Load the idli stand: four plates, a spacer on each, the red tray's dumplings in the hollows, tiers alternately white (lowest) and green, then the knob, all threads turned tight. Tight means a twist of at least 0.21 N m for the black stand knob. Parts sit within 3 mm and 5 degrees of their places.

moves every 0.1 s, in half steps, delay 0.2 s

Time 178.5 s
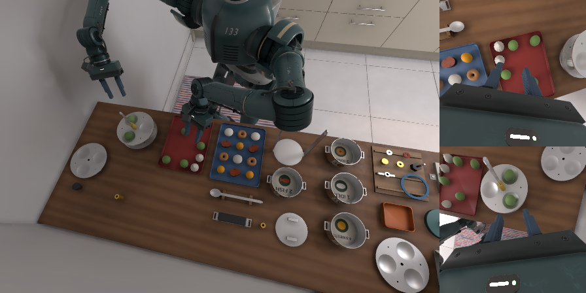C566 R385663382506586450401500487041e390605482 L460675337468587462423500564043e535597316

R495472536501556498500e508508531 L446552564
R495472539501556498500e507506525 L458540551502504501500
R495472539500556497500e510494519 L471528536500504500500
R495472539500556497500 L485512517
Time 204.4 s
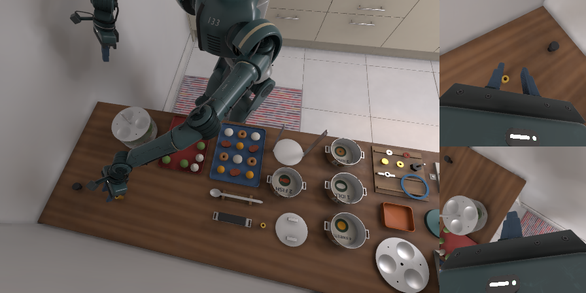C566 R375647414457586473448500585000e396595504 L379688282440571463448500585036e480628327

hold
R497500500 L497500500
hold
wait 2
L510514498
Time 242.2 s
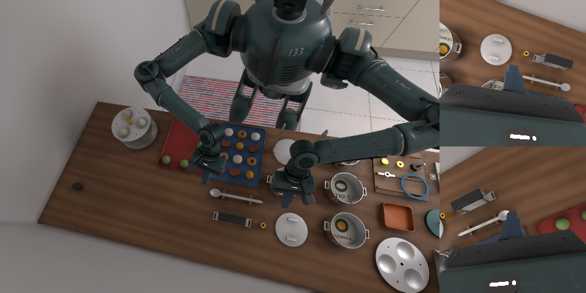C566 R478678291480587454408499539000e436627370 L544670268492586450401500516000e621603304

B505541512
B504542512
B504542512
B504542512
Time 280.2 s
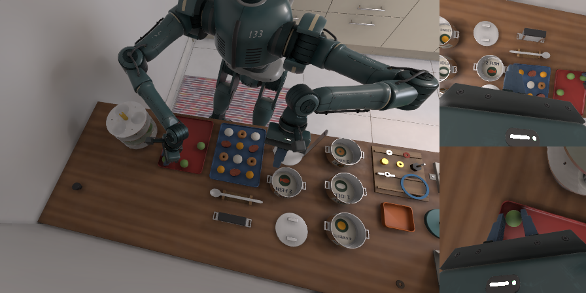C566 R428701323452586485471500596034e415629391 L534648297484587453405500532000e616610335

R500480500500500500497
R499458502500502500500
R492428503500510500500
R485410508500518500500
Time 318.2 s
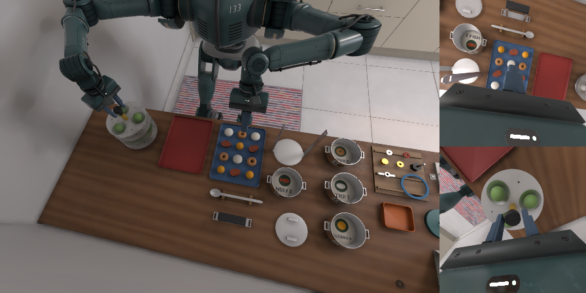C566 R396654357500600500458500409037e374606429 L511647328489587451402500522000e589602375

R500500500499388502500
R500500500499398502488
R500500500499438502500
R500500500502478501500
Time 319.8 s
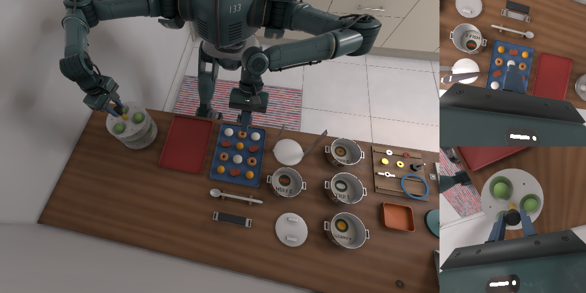C566 R396654357500600500466500406030e374607429 L511647328489586451402500522000e589602375

R500500500501570498500
R500500500503598497500
R500500500503612497500
R501500498503614497500e504488498
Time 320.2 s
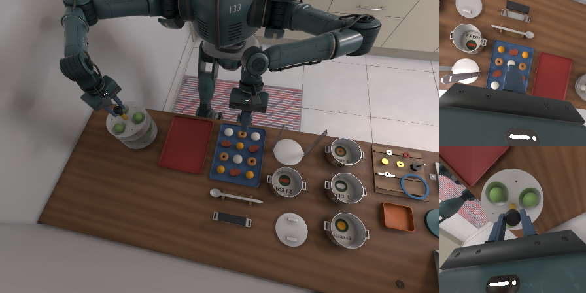C566 R396654357500600499434499425030e374605430 L511647328489586451402500522000e589602375

R501500498503614497500
R501500498501614498500
R501500498500612497500
R501500498500606497500
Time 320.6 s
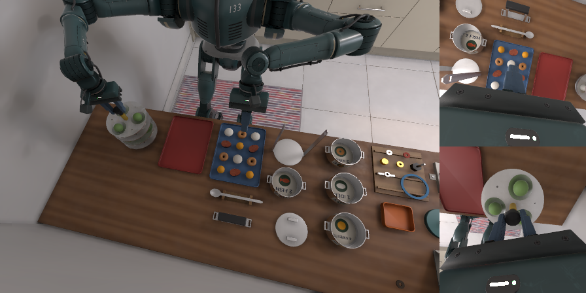C566 R396654357499600500400499496030e375603429 L511647328489586451402500522000e589601375

R498500499500580497500e503490503
R498500499500554497500
R500500497498542499500
R500500497498538499500
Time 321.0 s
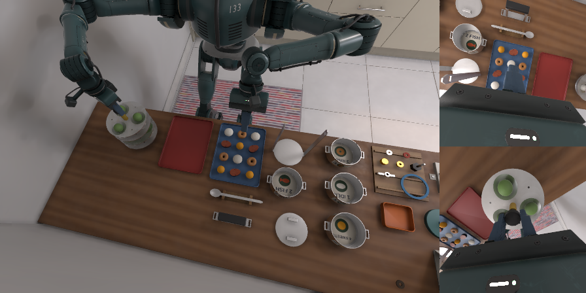C566 R396654357500600501422499563030e375602429 L511647328489587451402500522000e589602375

R501500498498536499500
R500500500498544499500
R498500499498572499500
R500500497500598497500
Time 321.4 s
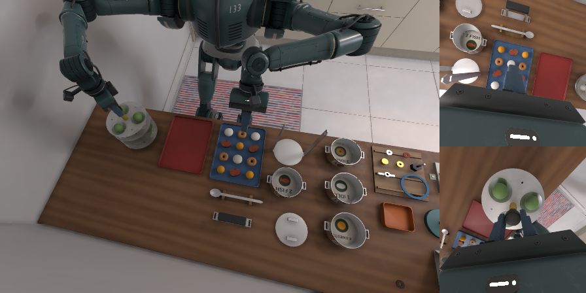C566 R396654357500600501444499583030e376601429 L511647328489586451402500522000e589602375

R500500497500610497500e503488503
R501500498501614498500
R500500500501614498500
R500500500501604498500
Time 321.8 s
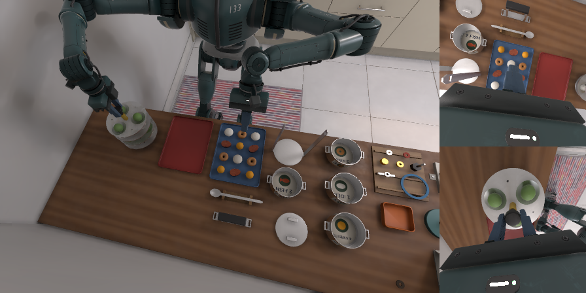C566 R396654357500600500504500600030e376600430 L511647328489586451402500522000e589602375

R500500500501564498500
hold
hold
R500500500501500498510
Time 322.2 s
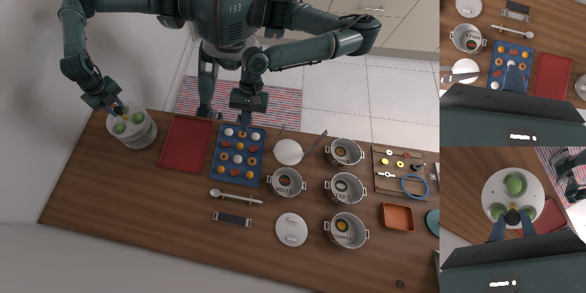C566 R396654357500600499566501575030e376598430 L511647328489586451402500522000e589602375

R500500500501500498507
hold
hold
hold
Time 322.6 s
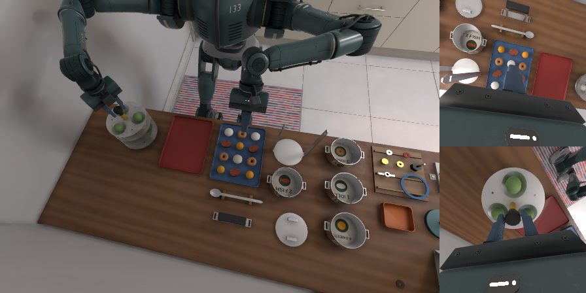C566 R396654357500600499567500574037e376598430 L511647328489587451402500522000e589602375

R500500500500472500500
R500500500499426502500e500500500
R499500502499398502500
R500500500499388502500
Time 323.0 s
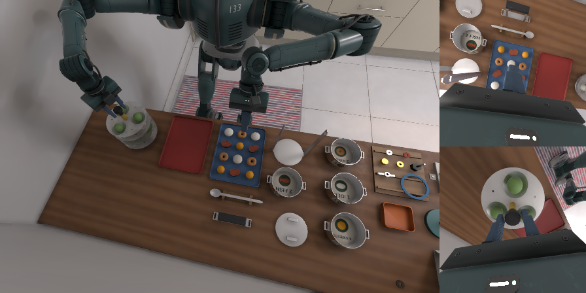C566 R396654357500600500556500583037e376599430 L511647328489586451402500522000e589602375

R500502500499388502500
R500500500499386502500
R500500500499386502500
R499500502499386502500e497506500
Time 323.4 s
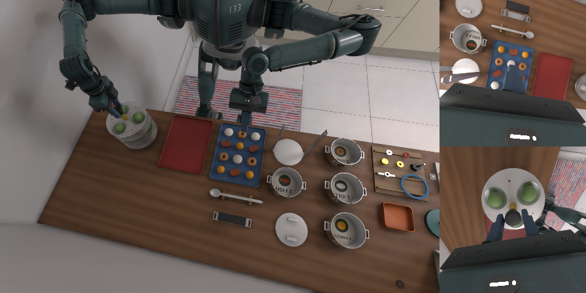C566 R396654357500600500478500598037e376601430 L511647328489587451402500522000e589602375

R500500500499386502500
R500500500499388502500
R500500500499386502500
R499500502499386502500e497506503
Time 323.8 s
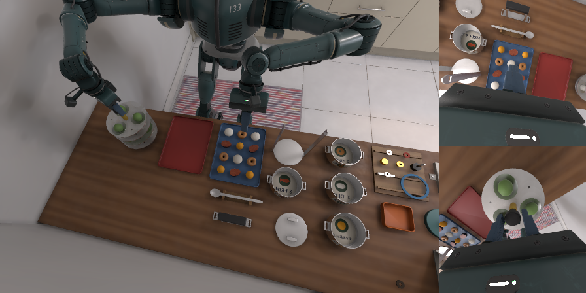C566 R396654357500600500413500550037e375602430 L511647328489586451402500522000e589601375

R500500500499386502500
R500500500499388502500
R500500500499386502500
R500500500499386502500e499504502
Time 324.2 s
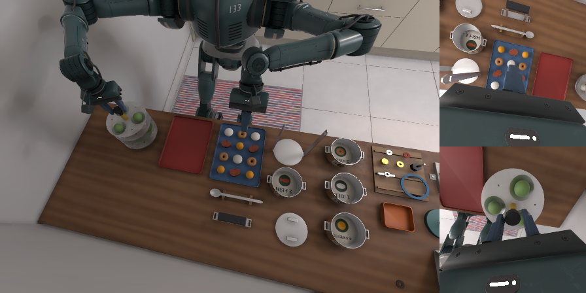C566 R396654357500600500405500469037e375604429 L511647328489587451402500522000e589602375

R500500500499388502500
R500500500499388502500
R500500500500388500500
R500500500500386500500
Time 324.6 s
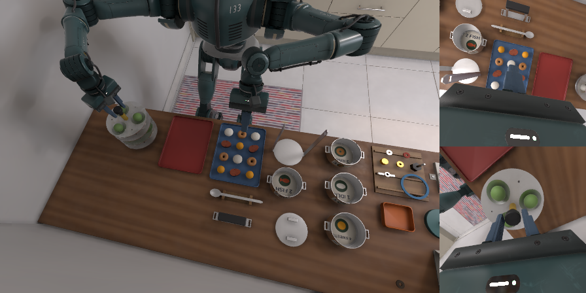C566 R396654357500600500457500410037e374606429 L511647328489587451402500522000e589602375

R500500500499386502500e499502502
R500502500499388502488
R500500500499416502500
R500500500500458500500
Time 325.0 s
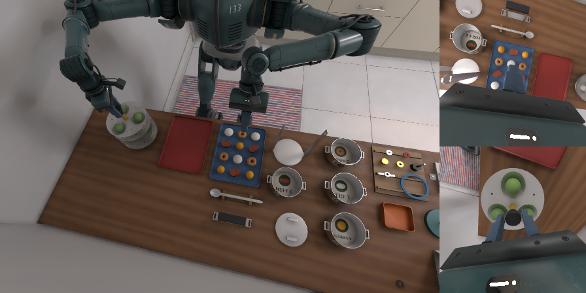C566 R396654357500600500538500407037e374608429 L511647328489586451402500522000e589602375

hold
hold
R499500502500530500493
R499500502500574500504
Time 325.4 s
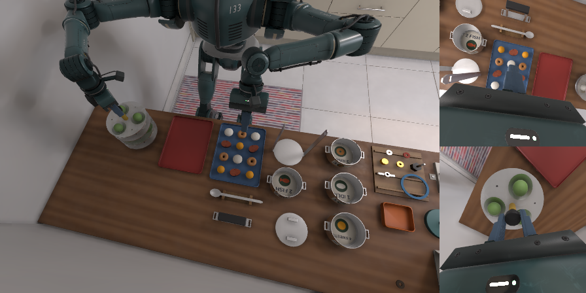C566 R396654357500600500562500422030e374608429 L511647328489587451402500522000e589602375

R500500500501602498500e502490501
R500500500501614498500
R500500500501614498500
R500500500501614498500
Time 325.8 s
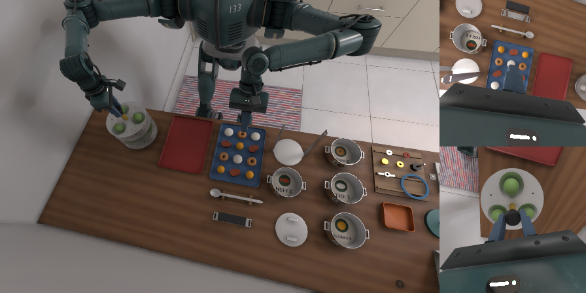C566 R396654357500600500513500401030e374607429 L511647328489586451402500522000e589602375

R500500500503612497500e504490498
R500500500503614497500
R500500500503614497500
R500500500501614498500
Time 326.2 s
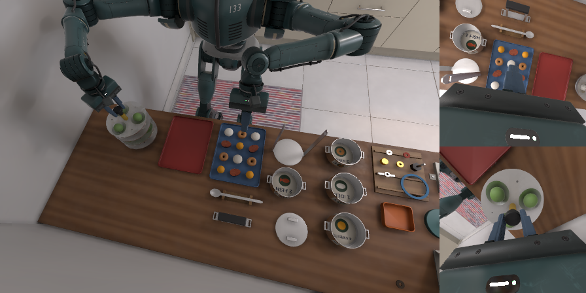C566 R396654357500600500436500423030e374606429 L511647328489587451402500522000e589602375

R500500500503614497500e503490500
R500500500503614497500
R500500500500614497500
R500500500500612497500
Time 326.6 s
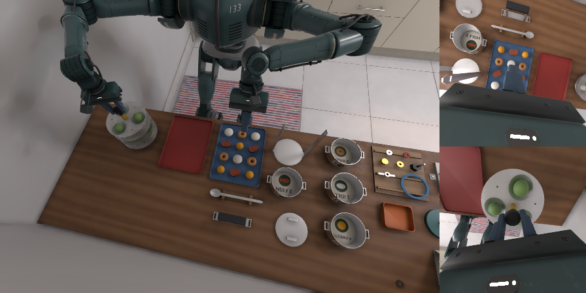C566 R396654357500600500400500495030e375604429 L511647328489586451402500522000e589602375

R500500500500614497500e503488503
R500500500501612496500
R500500500500612497500
R500500500501614498500
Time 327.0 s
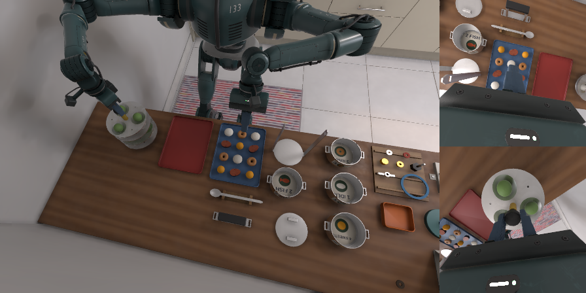C566 R396655357500600500429500570030e375602430 L511647328489587451402500522000e589602375

R500500500501616498500
R500500500501614498500e504486501
R500500500501614498500
R500500500501612498500
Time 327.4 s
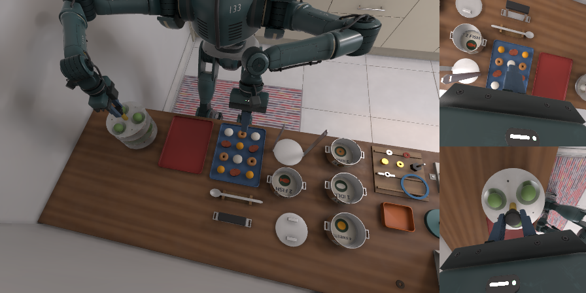C566 R396655357500600500504500600030e376601430 L511647328489586451402500522000e589602375

R500500500501584498500
R500500500501542498500
hold
hold
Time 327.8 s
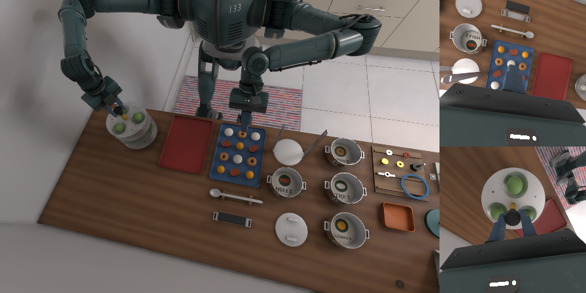C566 R396655357499600499565501576030e376599430 L511647328489586451402500522000e589602375

R500500500501500498510
R500500500501500498507
hold
R500500500500470500500
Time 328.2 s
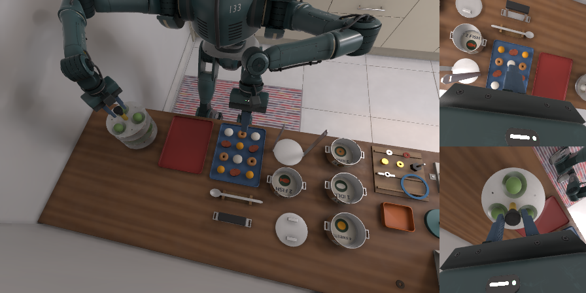C566 R396655357500600499567501574038e376598430 L511647328489587451402500522000e589602375

R500500500500426500500e500502500
R500500500499396502500
R500500500499388502500
R499500502499386502500
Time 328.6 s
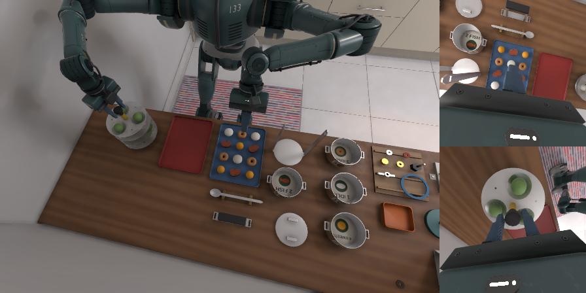C566 R396655357500600500538500593037e376599430 L511647328489587451402500522000e589602375

R499500502499388502500
R500500500499388502500
R500502500499386502500e498506499
R500500500499386502500
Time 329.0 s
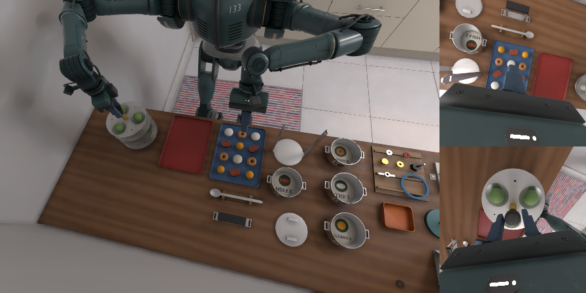C566 R396654357500600500458500591037e375602430 L511647328489586451402500522000e589602375

R500500500499386502500
R500500500499386502500
R500500500499388502500e500504497
R500500500499388502500
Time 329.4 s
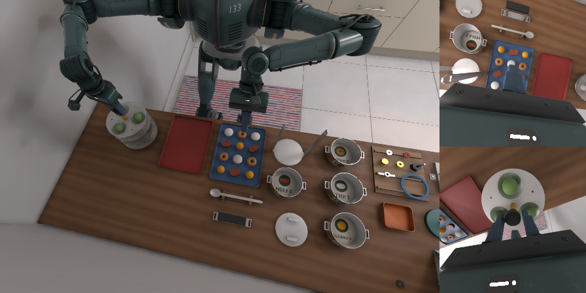C566 R396655357500600500405500530037e375603429 L511647328489586451402500522000e589602375

R500500500499386502500
R500500500499388502500
R500500500499386502500
R500500500499384502500e499504502
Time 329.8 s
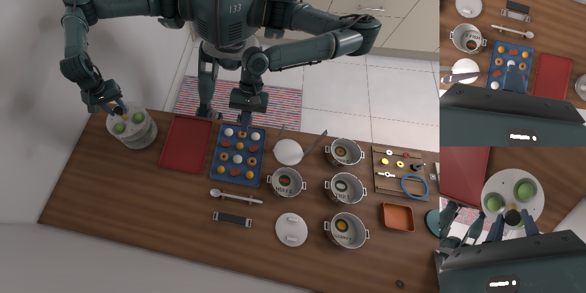C566 R396655357500600500413500451037e375605429 L511647328489587451402500522000e589602375

R500500500499386502500
R500500500499386502500
R500500500499386502500
R500500500499386502500e499502502
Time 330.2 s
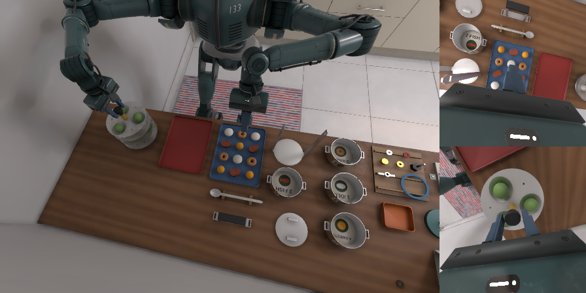C566 R396655357500600500477500403037e374606429 L511647328489587451402500522000e589602375

R500500500499386502488
R500500500500414500500
R499502502500460500500
R500500500
